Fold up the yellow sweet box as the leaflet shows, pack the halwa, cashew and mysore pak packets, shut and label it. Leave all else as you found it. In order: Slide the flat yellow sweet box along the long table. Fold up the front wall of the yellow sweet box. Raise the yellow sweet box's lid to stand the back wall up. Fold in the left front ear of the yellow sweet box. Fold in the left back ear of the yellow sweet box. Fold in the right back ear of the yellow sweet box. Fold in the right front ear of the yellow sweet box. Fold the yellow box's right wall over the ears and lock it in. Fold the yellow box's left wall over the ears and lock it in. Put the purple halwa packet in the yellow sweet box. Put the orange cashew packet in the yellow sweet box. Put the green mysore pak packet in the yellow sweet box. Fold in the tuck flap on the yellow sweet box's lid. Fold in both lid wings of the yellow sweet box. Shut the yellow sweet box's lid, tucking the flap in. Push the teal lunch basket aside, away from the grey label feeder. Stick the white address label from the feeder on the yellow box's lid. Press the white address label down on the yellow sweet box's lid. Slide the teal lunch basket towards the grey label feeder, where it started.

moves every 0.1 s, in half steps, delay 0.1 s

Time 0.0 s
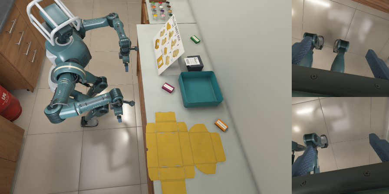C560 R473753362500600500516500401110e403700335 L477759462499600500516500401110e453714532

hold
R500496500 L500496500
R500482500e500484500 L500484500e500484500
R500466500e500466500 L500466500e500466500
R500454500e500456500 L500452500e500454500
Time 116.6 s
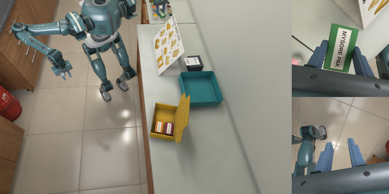C560 R381752425500600500421500439030e319694468 L546736588514597480417501445049e480707642

hold
hold
L500498500
B501498501
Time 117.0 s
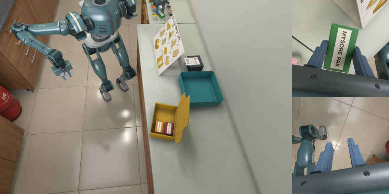C560 R381752425500600500421500439030e319694468 L546736588513597480417500445049e481706642

B503496503
B504494505
B506491507
B507488509
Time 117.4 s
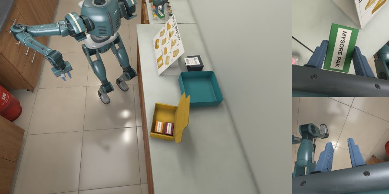C560 R381752422500600500422500438030e319694464 L544736587514597480417500444049e479706640

B509486511
B511483513
B512481515
B513479517
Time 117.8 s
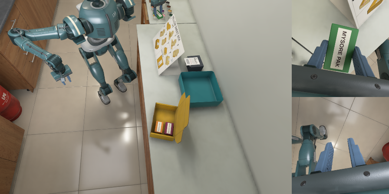C560 R383752412500600500424500435030e319694452 L539736584514597481420500440049e472706634

B515477519
L500500500 B517474520
B518472522
B519470523
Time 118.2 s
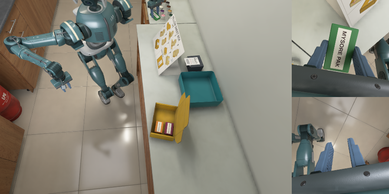C560 R386752398500600500428500431030e320694433 L532736578515597481423500436049e462706624

B520469525
B521467526
B522466527
B523465528
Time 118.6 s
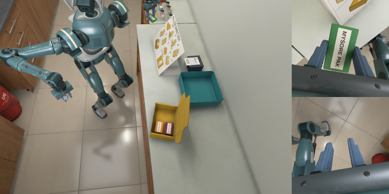C560 R392752379500600500434500425030e323694409 L523736570517597483429500430049e450706611

B524464529
B525462530
B525461530
B525461531
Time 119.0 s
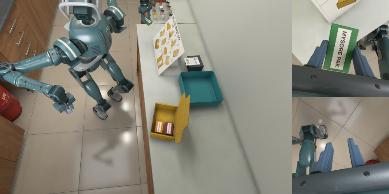C560 R400752358500600500440500420030e329694382 L514736560518597484435500424049e437706594

B526461531
B526460532
B526460532
B526460532
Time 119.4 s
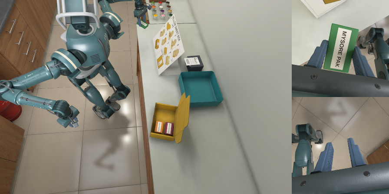C560 R411752337500600500448500414030e338694354 L505736549520597486443500418049e425706575

B526461531
B526461531
B526461531
B525462530
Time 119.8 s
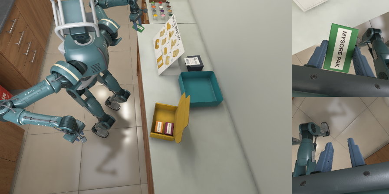C560 R424752317500600500457500410030e350694327 L498736537521597488450500413049e416706556

B524463529
B523464529
B523465528
B522466527
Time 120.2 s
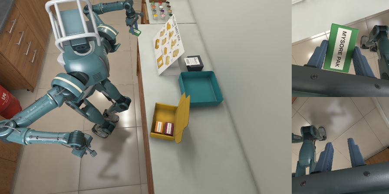C560 R437752300500600500465500406030e362694304 L492736525522597490458500409049e409706537

B521468525
B519470524
B518472522
B517473521
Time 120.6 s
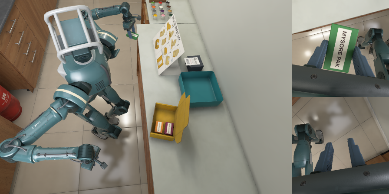C560 R449752286500600500471500404030e375694285 L488736515523597491465500406049e404706521

B516475520
B514477518
B513480516
B512482514
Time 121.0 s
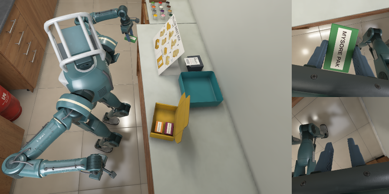C560 R459752276500600500477500403030e385694271 L485736507523597493470500405049e401706508

B510485512
B508487510
B506490508
B505492506
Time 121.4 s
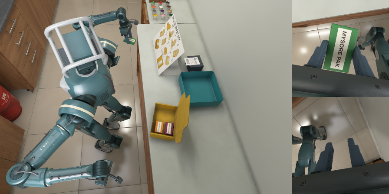C560 R465752271500600500480500402030e391694263 L484736502523597494473500404049e400706501

B503495504
hold
hold
hold
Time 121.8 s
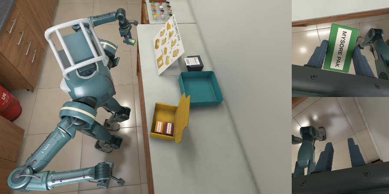C560 R467752270500600500480500402030e392694262 L484736501523597494474500403049e399706499

hold
hold
L521504463
L544510429500498497500
L567512430
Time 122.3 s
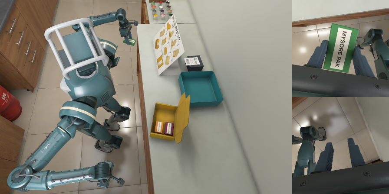C560 R466752270500600500480500402030e392694262 L487737496523597494474500403049e403705502

L578510447497498497500e582484556
L590510447e603486561
L593510436499498496500e623484554
L593510418e639484548
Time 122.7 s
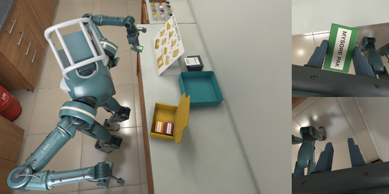C560 R467752270500600500480500402030e392694262 L503739483525597493475500403049e424701514

L589510402500498497500e659496538
L580512389499498496500
L570512379
L552510371497498497500
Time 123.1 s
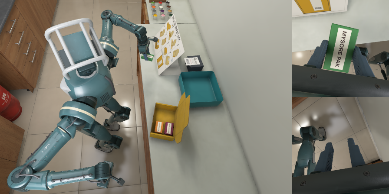C560 R467752270500600500480500402030e392694262 L521742462527596494477500403049e460701519

L539510369
L522510374499498496500
L508510383e633518430
L496512394e611510429
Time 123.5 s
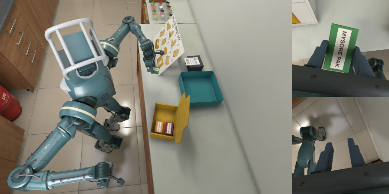C560 R467752270500600500480500402030e392694262 L528744435529596494478500402049e494707507

L494512403499498499500
L504512411497498497500
L517510413
L531510411499498499500
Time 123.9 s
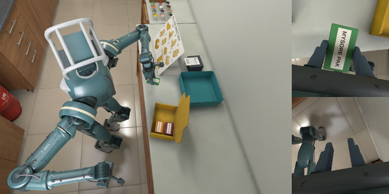C560 R467752270500600500480500402030e392694262 L529747412530595494479500402049e512709490

L542510406
L548512407500498497500
L548510407
L548510407497500497500
